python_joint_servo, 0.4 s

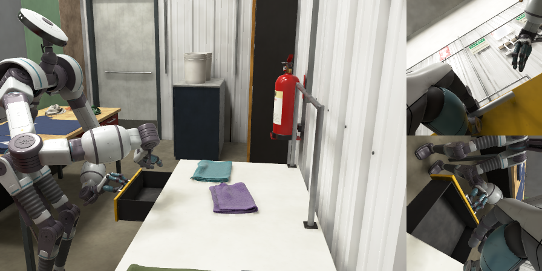R joints 70 51 -50 92 -66 84 26, 690 -195 937, 39 68 -62, -92 31 -24, 25, tips 22 36 153, 30 81 154, 6 81 155. L joints 33 31 -84 92 -109 -91 121, 459 20 731, 99 -7 -11, -11 1 -99, 0, tips 22 -48 151, 30 -64 154, 6 -61 152. Torso joints 487. Base. Camera 1114 -1736 1502, -13 96 -26, 99 13 0
right.servo_j([1.227, 0.883, -0.876, 1.598, -1.153, 1.469, 0.447])
right.gripper.move(0.025)
right.move_thumb(0.022, 0.036, 0.153)
right.move_index(0.030, 0.081, 0.154)
right.move_middle(0.006, 0.081, 0.155)
left.servo_j([0.568, 0.535, -1.466, 1.606, -1.907, -1.588, 2.112])
left.gripper.move(0.000)
left.move_thumb(0.022, -0.048, 0.151)
left.move_index(0.030, -0.064, 0.154)
left.move_middle(0.006, -0.061, 0.152)
torso.move(0.487)
base.move(0.000, 0.000, 0.000)

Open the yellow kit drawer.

right.servo_j([1.227, 0.884, -0.876, 1.601, -1.153, 1.468, 0.448])
right.move_thumb(0.022, 0.036, 0.154)
left.servo_j([0.562, 0.539, -1.469, 1.619, -1.914, -1.590, 2.100])
left.move_thumb(0.023, -0.076, 0.139)
left.move_index(0.029, -0.043, 0.145)
left.move_middle(0.007, -0.059, 0.151)
